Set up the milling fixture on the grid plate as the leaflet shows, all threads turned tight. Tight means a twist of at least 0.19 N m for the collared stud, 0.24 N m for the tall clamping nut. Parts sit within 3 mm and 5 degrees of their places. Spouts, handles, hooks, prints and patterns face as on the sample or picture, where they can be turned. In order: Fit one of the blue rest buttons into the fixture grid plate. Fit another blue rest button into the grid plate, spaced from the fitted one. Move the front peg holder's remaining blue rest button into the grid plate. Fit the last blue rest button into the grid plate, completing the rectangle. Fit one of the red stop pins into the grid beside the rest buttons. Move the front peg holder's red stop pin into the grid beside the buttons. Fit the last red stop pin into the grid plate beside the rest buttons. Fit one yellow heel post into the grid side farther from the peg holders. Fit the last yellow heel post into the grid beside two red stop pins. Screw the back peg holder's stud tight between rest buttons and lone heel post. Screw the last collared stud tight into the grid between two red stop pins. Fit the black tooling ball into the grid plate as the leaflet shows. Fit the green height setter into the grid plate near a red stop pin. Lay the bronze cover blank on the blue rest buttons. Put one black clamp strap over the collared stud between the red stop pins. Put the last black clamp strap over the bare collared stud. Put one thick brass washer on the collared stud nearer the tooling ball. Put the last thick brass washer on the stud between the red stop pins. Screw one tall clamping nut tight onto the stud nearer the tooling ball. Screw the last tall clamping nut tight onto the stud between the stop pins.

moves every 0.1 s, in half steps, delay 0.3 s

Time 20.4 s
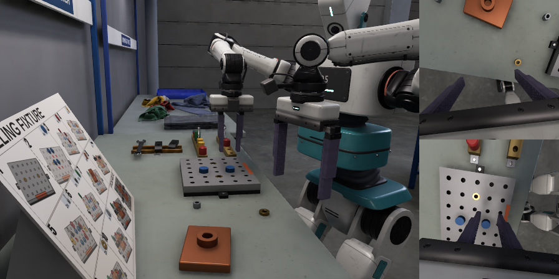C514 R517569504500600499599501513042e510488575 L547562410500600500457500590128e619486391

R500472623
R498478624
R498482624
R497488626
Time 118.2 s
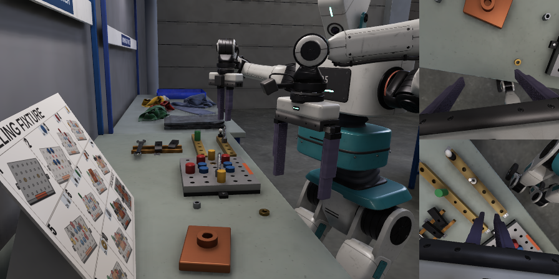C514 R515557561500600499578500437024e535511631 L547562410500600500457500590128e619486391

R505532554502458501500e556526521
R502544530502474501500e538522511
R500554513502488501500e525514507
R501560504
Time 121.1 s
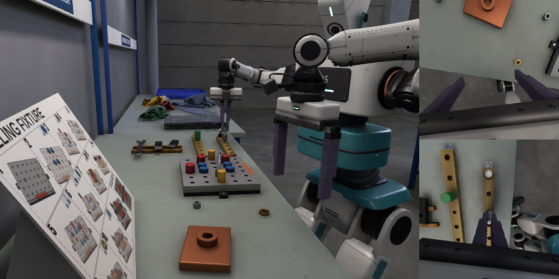C514 R517571584500600500600500500008e561521644 L547562410500600500457500590128e619486391

R489476435500428500500
R489478433500428500500
R489480433500428500500
R489482435498428499500e445472456
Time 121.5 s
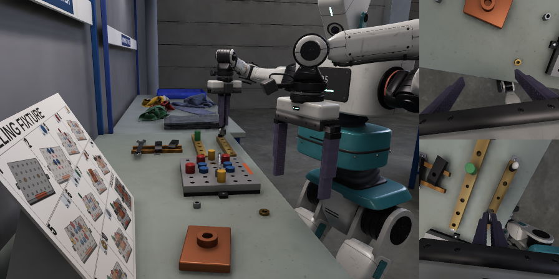C514 R515564571500600500589500545008e547516638 L547562410500600500457500590128e619486391

R489484435498430499500e449472453
R487486434500430500500e448474448
R489490433500428500500e451476445
R489492433500428500500
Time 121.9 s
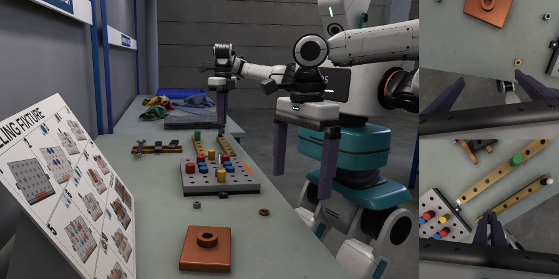C514 R512560557500600500552500585008e532510628 L547562410500600500457500590128e619486391

R489492433498428499500
R487494434497428501500
R489498435499430502500
R489500435500430500500e469490441
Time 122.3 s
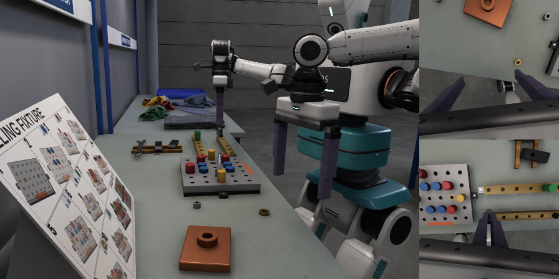C514 R510557541501600501499499600008e521505616 L547562410500600500457500590128e619486391

R487504432498428499500e474492440
R487510432497428501500
R489522435499428502500
R490530437499432502500
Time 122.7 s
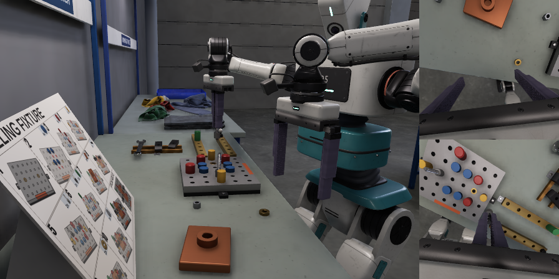C514 R507557527501600500447500585008e513503602 L547562410500600500457500590128e619486391

R492540451500446500500
R495546466500462500500
R497540484497480501500
R498528495497494501500
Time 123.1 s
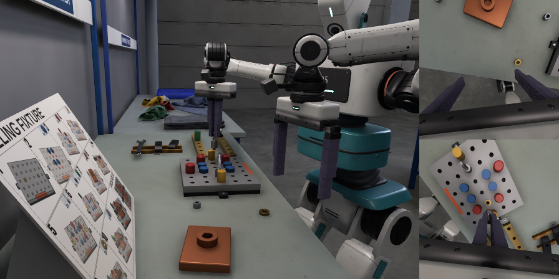C514 R505563512500600501411500546008e508505588 L547562410500600500457500590128e619486391

R500514500
hold
hold
R499500502
